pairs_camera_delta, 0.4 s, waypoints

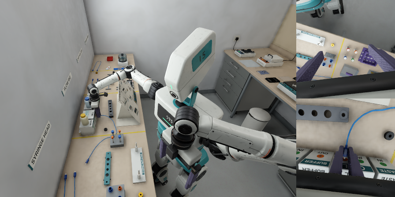R -396 134 1308, -2 78 63, 14 63 -77, 13. L 98 258 597, -2 77 63, 57 53 -63, 128. Base. Camera 985, 2 -77 -63

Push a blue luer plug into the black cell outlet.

R: position x=-10 y=+1 z=-1 rotation rx=-0.2 ry=-0.4 rz=+0.4 grip=-13 | L: position x=+0 y=+0 z=+0 | base forward=+0 left=+0 turn_left=+0.0
